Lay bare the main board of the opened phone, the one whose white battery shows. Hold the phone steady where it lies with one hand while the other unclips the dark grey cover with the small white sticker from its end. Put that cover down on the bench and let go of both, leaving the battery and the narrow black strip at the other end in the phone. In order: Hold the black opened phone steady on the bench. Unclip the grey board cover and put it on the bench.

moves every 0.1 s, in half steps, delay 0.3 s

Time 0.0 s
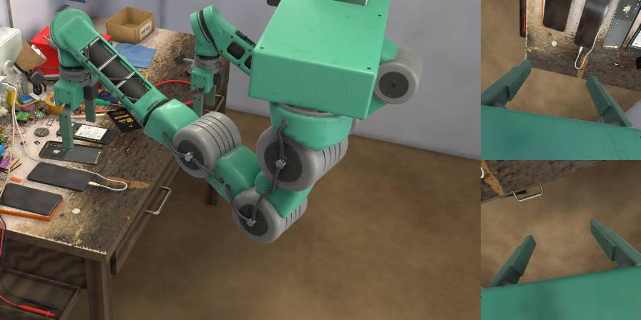C536 R493726605500600500525500597104e576698577 L425709549500600500525500597104e497673495

hold
B500498496
B500494487
B500489473
B500483460
B501478448
B502474438
B503471431
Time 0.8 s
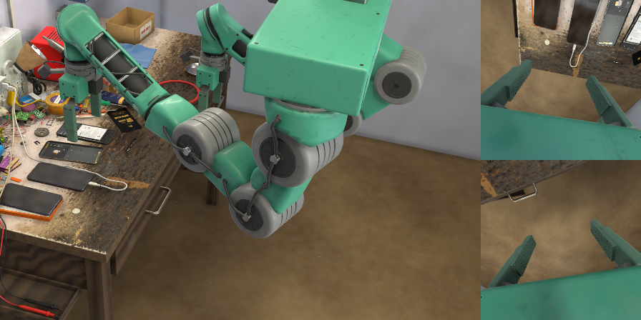C536 R500726613500600500532500595104e581698579 L428709562500600500532500595104e497673503

B505468426
B507467423
B509468424
B509470427
B508472432
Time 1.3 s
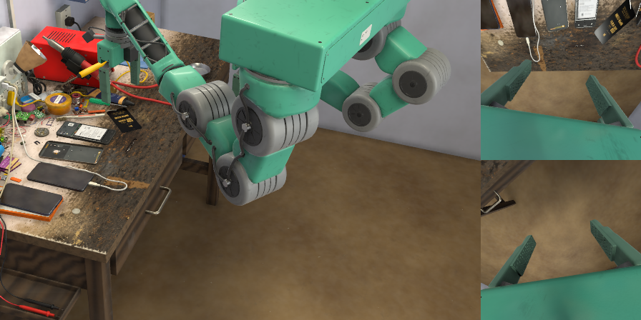C536 R528726639500600500555500584104e597698586 L445709609500600500555500584104e497673534

B507475440
B506479450
B505484461
B503489474
B501495488
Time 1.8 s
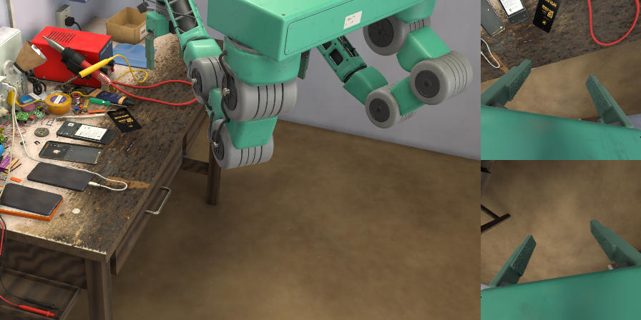C536 R557726657500600500573500568104e612698589 L470709648500600500573500568104e502673563

hold
hold
hold
hold
hold
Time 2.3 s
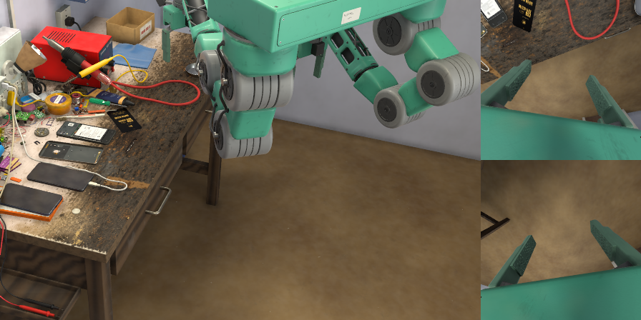C536 R563726659500600500576500565104e615698589 L475709654500600500576500565104e503673568

hold
hold
R479500495501498503479 L488502496500498500466
R454502490504494505500e497504508 L474506492500494500500e490516500
R423504481506490509500 L456508487500490500500
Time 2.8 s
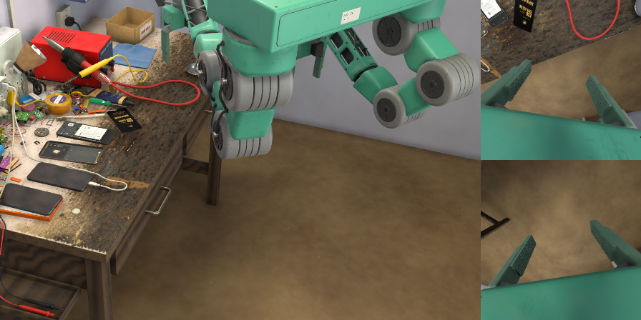C536 R563726660500600500576500565104e615698589 L475709654500600500576500565104e503673568

R405506476506488512500 L445512484500486500500
R395504476507486515500 L439510482500486500500
R392504477507486515500 L438514481500486500500
R393504475507486515500 L438512481500486500500
R394504473507486515500 L440514481500486500500
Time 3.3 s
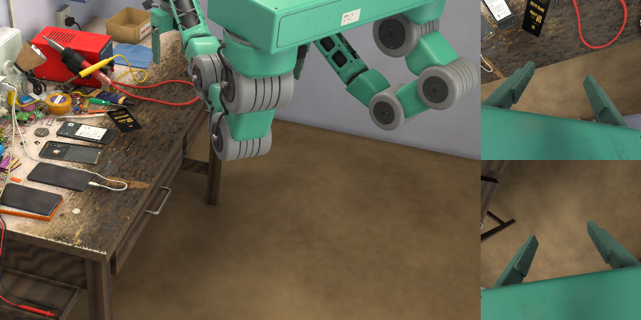C536 R543727655492600505570502571084e612704594 L464712651500600500570500571083e499676567

R392504474507486515500 L440514481500486500500
R393504475507488515500 L441514484500486500500
R393506475507486515500 L439514482500486500500
R394506473510486514500e473512511 L439514482501486503500e476500496
R393506472509486516500 L440516481501486503500
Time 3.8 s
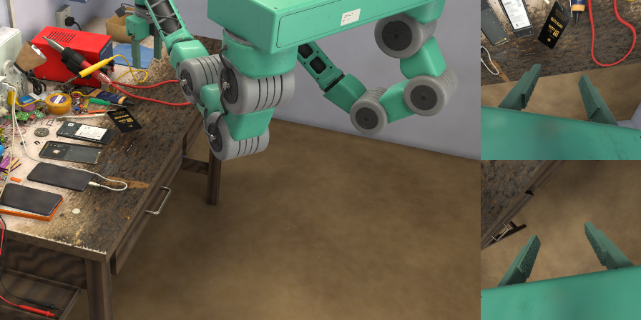C536 R515728649480597509561505579083e600712602 L448715646501600500560500580070e493678567

R394506473507486515500 L442518482500486500500
R392506477507486515500 L439518482500486500500
R391504476507486515500 L439516482500486500500
R393506475507486515500 L440518481500486500500
R394506473509486516500 L440520481500486500500
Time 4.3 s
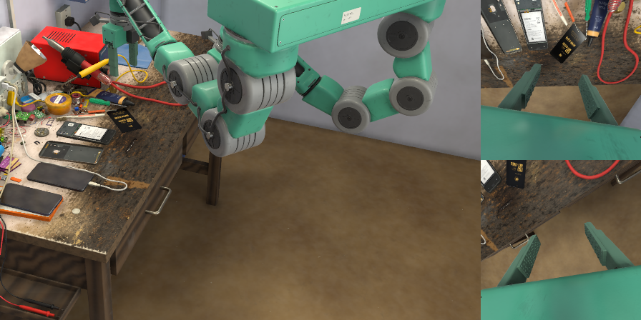C536 R488730642467594513549506587083e588713605 L432719641500600500549500587070e486678567

R394506473510486514500 L442520482502486501500
R393506475510486514500 L442520482502486501500
R393508475507486515500 L442522482500486500500
R394508473507486515500 L441522484499486502500
R393508475509486516500 L444526483500486500500e472490498
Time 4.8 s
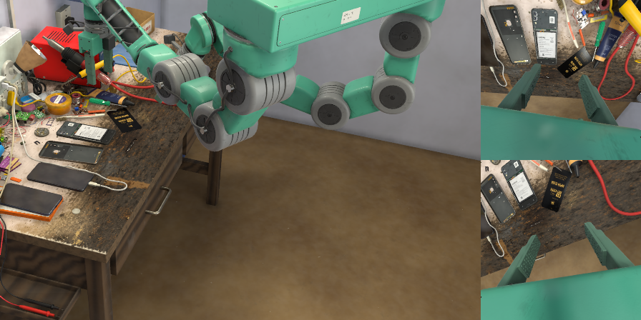C536 R460731635455588515538504593083e573711605 L417725636500600500538500593070e478679567

R396510475509486516500 L446526483502486501500
R403512475507488515500 L450526485502486501500
R414508480506490512500 L455524488501488503500
R434508486506490509500 L465520491500492500500
R454506490504492508500 L476516493500494500500
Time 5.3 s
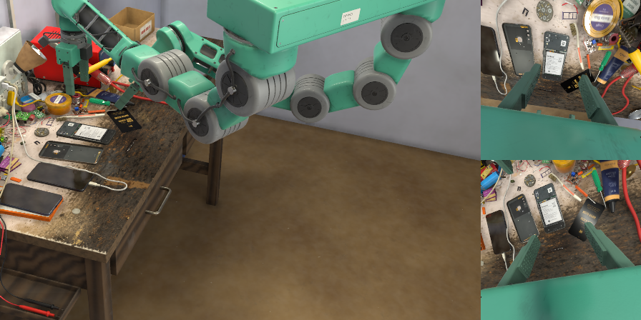C536 R432734627443581514526502597083e559706605 L402731632500600500526500597070e470677567

R476506496 L488508496
L498504499
hold
hold
hold
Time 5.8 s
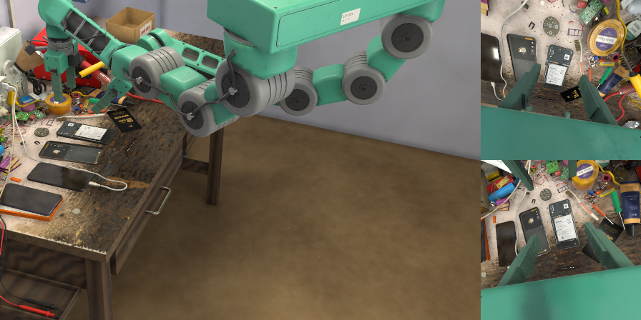C536 R422735625439578513521500598083e553702604 L397734631500600500521500598070e467676567

R499510502e500510500 L500508500e502514501
R499526502e500526500 L500524500e500530500
R502542501e500544500 L501542498e500546500
R502550501e500554500 L500552500e500552500
R500558500e500554500 L500558500e500554500
R500560500e501552498 L499560502e500554500
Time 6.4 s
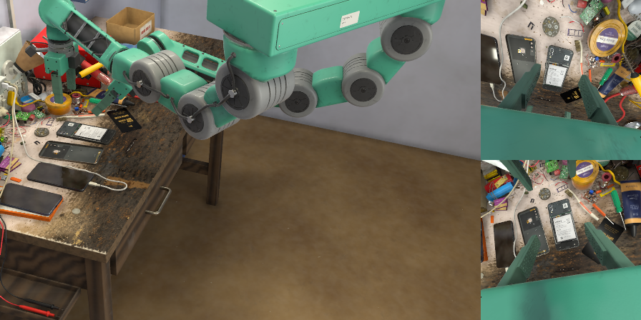C536 R422738625438578513521500598083e553705604 L397737631500600500521500598070e467680567

R500552500e500548500 L500552500e500550500
R500546500e500546500 L500544500e500546500
R500532500e498542499 L500530500e500540500
R500514500e500526500 L500516500
hold
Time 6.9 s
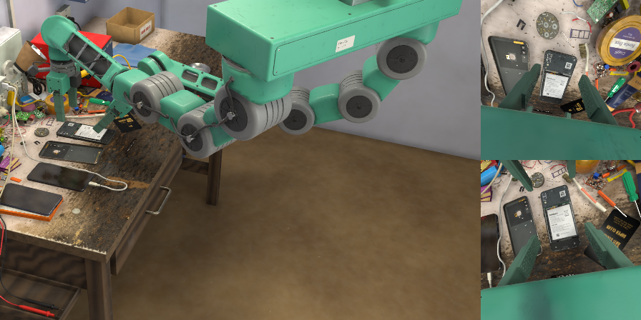C536 R422753625439578513521500598083e553721604 L397752630500600500521500598070e467696567

hold
hold
hold
R501508498
R499514497 L498504499
